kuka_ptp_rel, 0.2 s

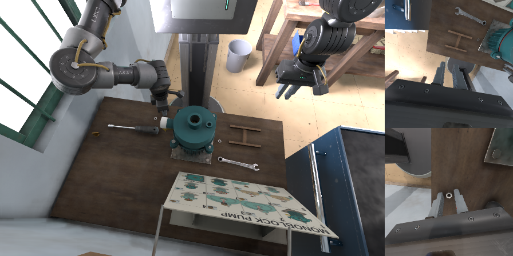R joints 81 16 -126 129 -64 -31 -83, 307 -164 13, 0 0 -100, 98 20 0, 26. L joints 122 40 -114 133 -72 17 -6, 408 259 282, -1 0 -100, -11 -99 0, 19. Torso joints 784. Base. Camera 770 -37 758, -45 1 -89, -1 100 1

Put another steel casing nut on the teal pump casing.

R: GRIP(0.0)
